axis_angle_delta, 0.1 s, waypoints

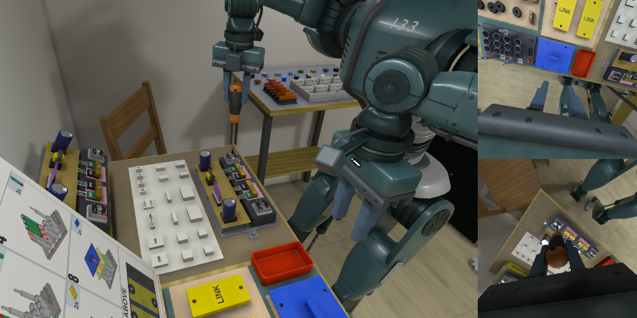R 344 -161 222, 1 0 -100, -80 60 0, 32. L 329 275 216, 0 0 -100, 0 -100 0, 34. Base. Camera 609 520 534, -32 -76 -56, -94 35 6

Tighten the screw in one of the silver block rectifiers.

right position: -0.1 -0.1 -0.2; rotation: 0.00 0.00 -1.00 15.2; gripper: 2.0
left position: 0.0 -0.1 0.0; rotation: -0.55 -0.32 -0.77 0.7
base: 0.0 0.0 0.0
